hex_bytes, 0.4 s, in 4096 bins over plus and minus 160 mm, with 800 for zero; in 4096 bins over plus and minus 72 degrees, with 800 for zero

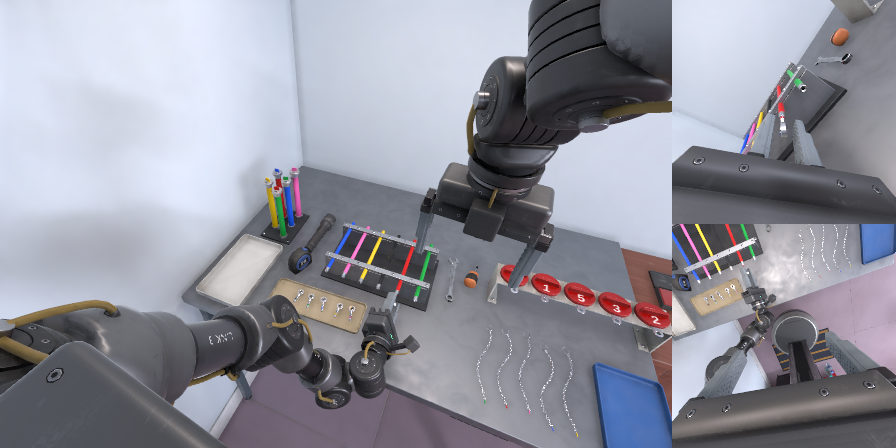R 171 326 286, 0 100 0, 88 0 -48, 110. L 147 722 488, 39 9 92, 29 93 -21, 26. Camera 796, 0 68 73, 100 0 0

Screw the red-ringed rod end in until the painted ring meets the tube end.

8018018008008008000008078038017FB80348BC3D
